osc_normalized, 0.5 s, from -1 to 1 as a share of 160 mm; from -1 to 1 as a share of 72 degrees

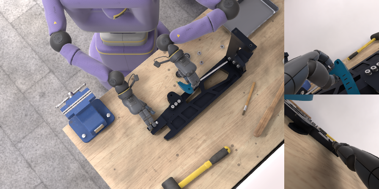R 672 168 -12, 33 25 -91, 74 53 41, 26, tips 51 88 63, 26 130 85, 7 130 85. L 565 372 95, 48 38 -79, -53 -59 -61, 11, tips 17 -25 105, 26 -52 106, 7 -52 106. Camera 1175 323 1672, -33 -9 -94, -4 100 -8

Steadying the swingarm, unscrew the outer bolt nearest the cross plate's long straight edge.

[0.000, 0.000, 0.000, 0.000, 0.000, 0.000, 0.73, 0.000, 0.000, 0.000, 0.000, 0.000, 0.000, 0.000, 0.000, 0.000, -0.064, 0.044, 0.236, -0.450, 0.324, -0.144, 1.00, 0.000, 0.000, 0.000, 0.000, 0.000, 0.000, 0.000, 0.000, 0.000]
